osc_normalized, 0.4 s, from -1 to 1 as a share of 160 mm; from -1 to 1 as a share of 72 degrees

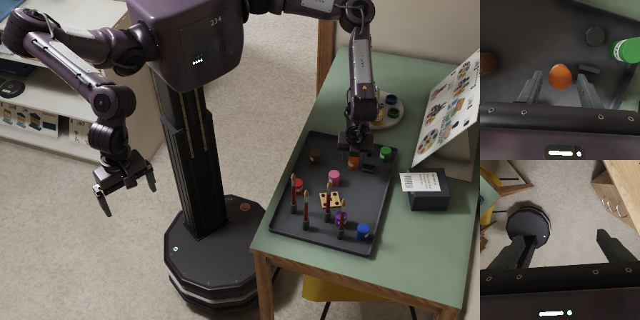R 425 -420 429, 0 0 -100, 0 -100 0, 110. L 419 337 59, -17 18 -97, 72 69 0, 52. Base. Camera 1310 -626 1447, -59 35 -73, 57 82 -8

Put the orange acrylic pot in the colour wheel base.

[0.000, 0.000, 0.000, 0.000, 0.000, 0.000, -1.00, -0.017, 0.018, -0.090, 0.000, 0.000, 0.000, 0.06, 0.000, 0.000, 0.000]
